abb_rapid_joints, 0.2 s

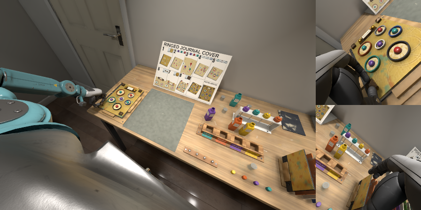R joints 19 53 -3 140 46 -98 39, 400 -304 229, 0 0 -100, 100 0 0, 96, tips 15 -12 123, 21 106 124, 4 106 125. L joints 66 100 -111 94 -55 4 145, 308 590 40, 0 0 -100, -100 -8 0, 7, tips 19 -31 107, 18 -61 109, 6 -45 63. Torso joints 348. Base. Head 34 51. Camera 117 43 596, 52 35 -78, 56 -83 0
T_ROB_R: MoveAbsJ [18.6,52.9,-3.1,139.6,45.6,-97.7,39.3], vmax, fine, tool0;
T_ROB_R: g_MoveTo 96.0;
T_ROB_R: Set_thumb [15.0,-12.0,123.1];
T_ROB_R: Set_index [21.2,105.6,124.3];
T_ROB_R: Set_middle [4.0,106.3,125.3];
T_ROB_L: MoveAbsJ [66.0,99.5,-110.7,93.6,-54.8,4.0,144.7], vmax, fine, tool0;
T_ROB_L: g_MoveTo 6.9;
T_ROB_L: Set_thumb [19.3,-30.8,107.5];
T_ROB_L: Set_index [17.9,-60.9,108.6];
T_ROB_L: Set_middle [6.2,-44.6,63.2];
Set_torso [347.9];
Set_base [0.0,0.0,0.0];
Set_head [34.1,51.0];

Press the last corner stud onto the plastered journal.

T_ROB_R: MoveAbsJ [18.3,52.5,-3.0,139.5,45.2,-97.8,39.0], vmax, fine, tool0;
T_ROB_L: MoveAbsJ [83.6,99.1,-126.4,91.2,-51.0,6.7,137.0], vmax, fine, tool0;
T_ROB_L: g_MoveTo 0.0;
T_ROB_L: Set_thumb [21.6,-46.1,98.4];
T_ROB_L: Set_index [21.5,-45.1,99.5];
T_ROB_L: Set_middle [6.2,-44.6,63.5];
Set_torso [349.6];
